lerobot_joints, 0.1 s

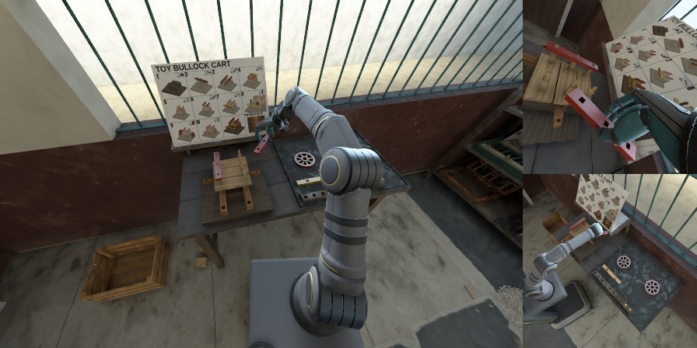R joints 10 35 22 66 21 61 -63, 581 129 995, 0 0 -100, 46 89 0, 17, tips 13 24 104, 18 54 105, 3 54 105. Torso joints 479. Base. Camera 18 156 1448, 65 -2 -76, -3 -100 0
{"j1.pos": 10.5, "j2.pos": 35.2, "j3.pos": 22.3, "j4.pos": 65.6, "j5.pos": 20.6, "j6.pos": 61.5, "j7.pos": -63.5, "grip.pos": 21, "thumb_x.pos": 13.0, "thumb_y.pos": 24.4, "thumb_z.pos": 104.3, "index_x.pos": 17.8, "index_y.pos": 53.9, "index_z.pos": 105.2, "middle_x.pos": 3.1, "middle_y.pos": 54.3, "middle_z.pos": 105.0, "t1.pos": 479.1, "forward.pos": 0.0, "left.pos": 0.0, "turn_left.pos": 0.0}

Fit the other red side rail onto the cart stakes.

{"j1.pos": 9.0, "j2.pos": 37.2, "j3.pos": 25.2, "j4.pos": 64.1, "j5.pos": 20.0, "j6.pos": 66.1, "j7.pos": -69.6, "grip.pos": 3, "thumb_x.pos": 14.0, "thumb_y.pos": 37.5, "thumb_z.pos": 100.4, "index_x.pos": 17.0, "index_y.pos": 45.2, "index_z.pos": 103.2, "middle_x.pos": 3.3, "middle_y.pos": 49.8, "middle_z.pos": 103.2, "t1.pos": 479.1, "forward.pos": -0.1, "left.pos": 0.1, "turn_left.pos": 0.0}
